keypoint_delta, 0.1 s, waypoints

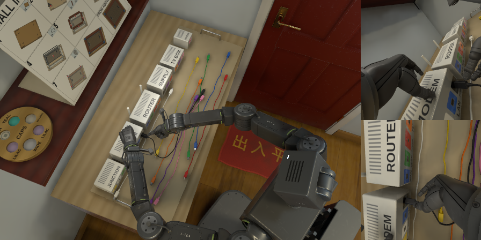R -105 1338 530, -85 45 -27, 30 84 44, 8, tips 12 25 104, 13 55 105, 6 37 63, -8 34 55, -18 34 48. L -193 1272 509, -13 88 45, 28 47 -84, 35, tips 16 0 105, 13 -57 106, 5 -37 63, -8 -34 55, -18 -33 50. Base. Camera 1397, 3 91 41, 100 -3 0

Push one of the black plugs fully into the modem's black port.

R507473512514512482514516494t501500500i500500500m500500499r500500500l501499501 L499480495519493513517507491t496483500i499499500m500500500r500500499l500500499 B500500500
